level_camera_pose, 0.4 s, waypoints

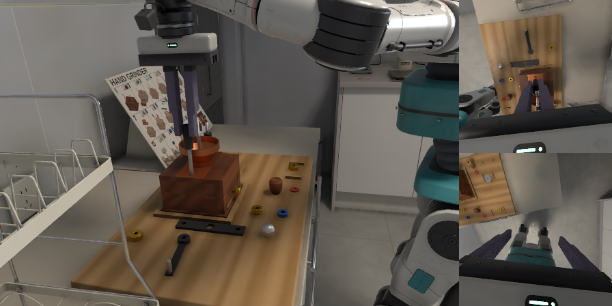R 302 67 1003, 0 100 0, 58 0 81, 128. L -91 206 633, 0 100 0, -98 0 22, 16. Base. Camera 415, -2 38 93, 100 5 0
R575517501500600500558500581128 L477551408500600500402500522016 B500500500

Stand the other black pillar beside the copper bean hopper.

R576517501 L477552408500600500402500521000
